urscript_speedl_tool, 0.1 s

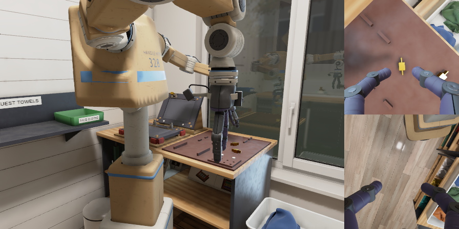R 109 177 490, 0 100 0, 35 0 94, 61, tips 0 -39 146, 0 38 147. L 366 310 1285, 34 94 4, 12 0 -99, 32, tips 0 24 146, 0 -24 147. Base. Camera 1310, 0 19 98, 100 0 0

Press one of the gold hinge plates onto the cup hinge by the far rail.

speedl(in_tool([0.000, 0.000, 0.000, 0.00, 0.00, 0.00]), a=5) # right
rq_move(132) # right
set_thumb([0.000, 0.000, 0.000]) # right
set_index([0.000, 0.000, 0.000]) # right
speedl(in_tool([-0.023, 0.000, 0.054, 0.00, 0.00, 0.00]), a=5) # left
rq_move(197) # left
set_thumb([0.000, 0.000, 0.000]) # left
set_index([0.000, 0.000, 0.000]) # left
set_base([0.000, 0.000, 0.00])
